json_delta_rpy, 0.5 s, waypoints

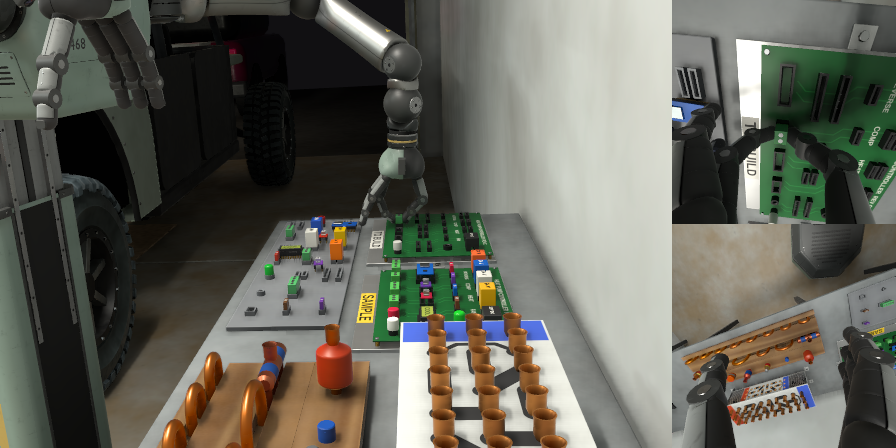R 402 -360 374, 0 0 -100, 0 100 0, 126, tips 0 -75 145, 23 74 147, 0 74 147, -23 74 147. L 480 433 37, -6 -1 -100, 96 29 -6, 7, tips 0 10 142, 23 -77 145, 0 -15 144, -23 -78 145. Base. Camera 928 -999 448, -37 89 -27, 93 37 -6

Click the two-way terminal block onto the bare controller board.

{"right": {"position": {"x": 2.9, "y": 2.8, "z": 0.4}, "rotation": {"roll": -0.1, "pitch": 0.1, "yaw": 0.0}, "thumb": {"thumb_x": 0.0, "thumb_y": 0.1, "thumb_z": 0.0}, "index": {"index_x": 0.0, "index_y": -0.1, "index_z": 0.0}, "middle": {"middle_x": 0.0, "middle_y": -0.1, "middle_z": 0.0}, "ring": {"ring_x": 0.0, "ring_y": -0.1, "ring_z": 0.0}}, "left": {"position": {"x": -1.5, "y": 0.2, "z": 6.6}, "rotation": {"roll": -0.2, "pitch": 0.4, "yaw": -0.2}, "grip": 0.00, "thumb": {"thumb_x": 0.0, "thumb_y": -17.1, "thumb_z": -8.0}, "index": {"index_x": 0.0, "index_y": -0.1, "index_z": -0.1}, "middle": {"middle_x": 0.0, "middle_y": 32.5, "middle_z": -15.9}, "ring": {"ring_x": 0.0, "ring_y": 0.1, "ring_z": 0.1}}, "base": {"forward": 0.3, "left": -0.1, "turn_left": 0.0}}
